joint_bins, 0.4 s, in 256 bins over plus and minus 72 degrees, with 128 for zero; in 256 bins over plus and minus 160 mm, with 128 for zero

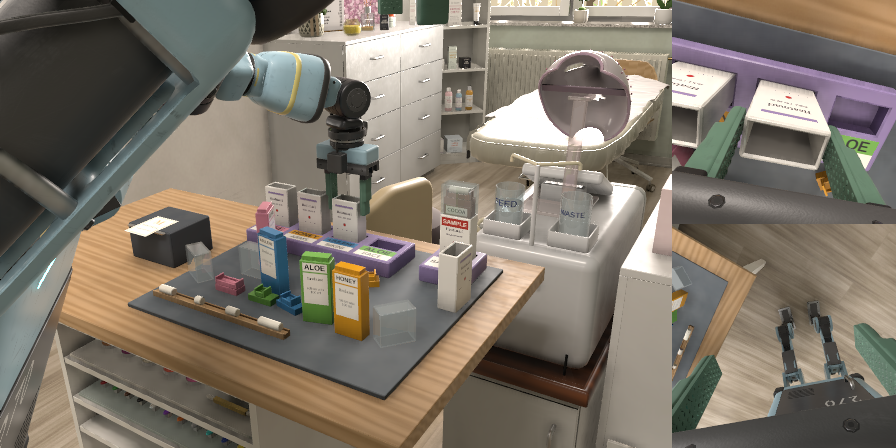R joints 154 -2 -83 55 -57 115 -112, 431 32 506, 0 0 -100, 0 -100 0, 110. L joints -46 120 35 47 124 -72 23, 493 677 105, 0 0 -100, 73 -69 0, 62. Torso joints 436. Base. Camera 288 -479 534, 14 92 -37, 99 -17 -4

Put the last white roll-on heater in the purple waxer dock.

128 128 128 128 128 128 128 255 130 128 128 129 127 127 128 169 128 128 128 128
